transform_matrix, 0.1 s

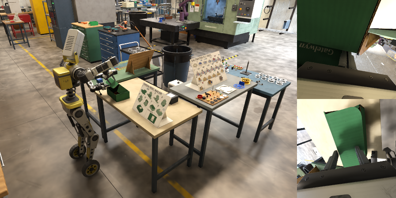R 431 -35 201, 45 -5 -89, -89 9 -46, 53. L 455 73 118, 100 -6 -2, 6 100 -3, 2. Base. Camera -588 -1883 1120, 56 67 -48, 77 -64 0
right matrix: -0.101 -0.885 0.454 0.431 -0.995 0.089 -0.049 -0.035 0.003 -0.457 -0.890 0.201; gripper: 0.053
left matrix: -0.027 0.063 0.998 0.455 -0.028 0.998 -0.063 0.073 -0.999 -0.030 -0.025 0.118; gripper: 0.002
base: 0.000 0.000 0.000

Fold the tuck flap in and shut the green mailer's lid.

right matrix: -0.106 -0.901 0.421 0.444 -0.994 0.095 -0.046 -0.037 0.001 -0.423 -0.906 0.187; gripper: 0.052
left matrix: -0.022 0.065 0.998 0.454 -0.031 0.997 -0.066 0.073 -0.999 -0.033 -0.020 0.118; gripper: 0.000
